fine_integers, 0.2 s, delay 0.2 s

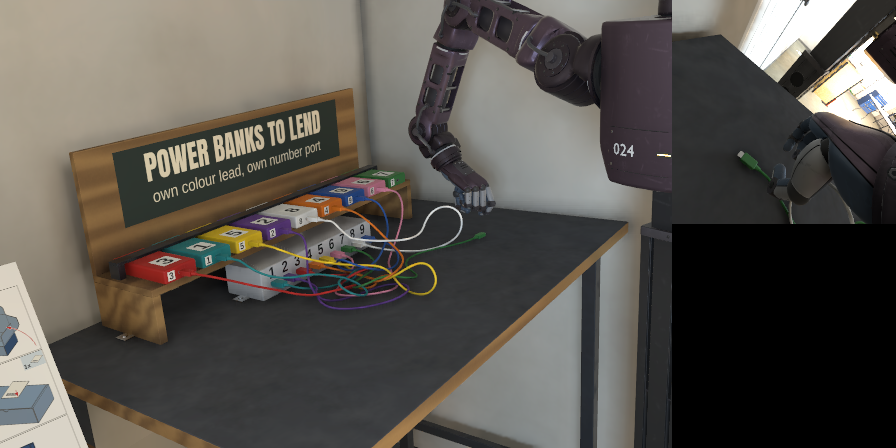R 8 -472 893, 0 0 -100, -23 97 0, 11, tips 14 23 90, 14 56 92, 5 37 62, -8 34 56, -18 33 50. Base. Camera 960 604 1322, -48 -83 -29, -85 52 -9
780,-47236,89261,3672,-31186,8,1055,1406,2329,9021,1448,5609,9150,528,3679,6195,-839,3371,5560,-1815,3278,5020,0,0,0

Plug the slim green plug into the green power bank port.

-543,-47685,85686,3443,-31236,-40,1078,1355,2268,9017,1381,5673,9097,527,3685,6210,-840,3374,5574,-1796,3278,5022,16,16,4
